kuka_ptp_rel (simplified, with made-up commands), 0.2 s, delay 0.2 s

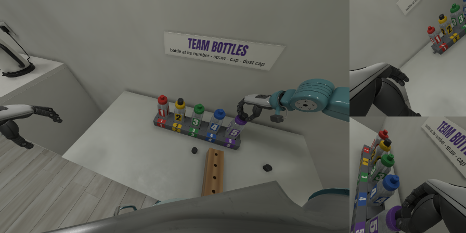R joints 87 95 -96 129 64 -45 27, 395 -376 216, 1 -3 -100, 96 27 1, 23, tips 15 26 124, 21 63 125, 4 64 125. L joints 114 96 -104 125 88 -58 5, 397 373 293, 0 0 -100, -90 43 0, 85, tips 15 3 124, 21 -97 125, 4 -97 125. Torso joints 352. Base. Camera 127 -13 621, 61 -11 -78, -18 -98 0

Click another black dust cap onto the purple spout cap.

R: PTP_REL {A1 0.09, A2 -0.01, A3 0.15, A4 0.06, A5 0.17, A6 -0.20, A7 -0.04}
R: GRIP(28.4)
R: SET_thumb({thumb_x -1.6, thumb_y -21.1, thumb_z 5.4})
R: SET_index({index_x 0.9, index_y 13.3, index_z 3.8})
R: SET_middle({middle_x -0.5, middle_y 11.6, middle_z 3.4})
L: GRIP(84.5)
